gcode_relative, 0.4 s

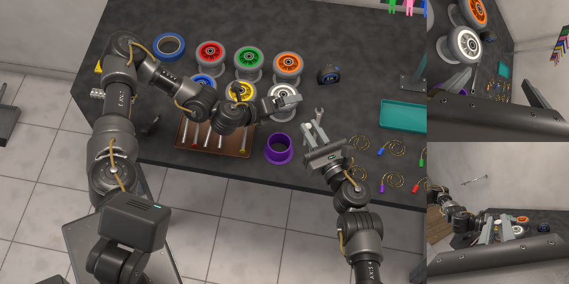R 559 276 1113, 0 100 0, 100 0 0, 17. L 580 437 978, 90 12 -42, 44 -40 81, 110. Camera 137 -264 2235, 15 46 -87, 92 -38 -5

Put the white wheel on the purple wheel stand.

T1 G91 G1 X0.0 Y0.0 Z0.0 A0.0 B0.0 C0.0 S0.0
T2 G91 G1 X7.3 Y23.6 Z-24.6 A25.4 B8.5 C6.1 S110.0
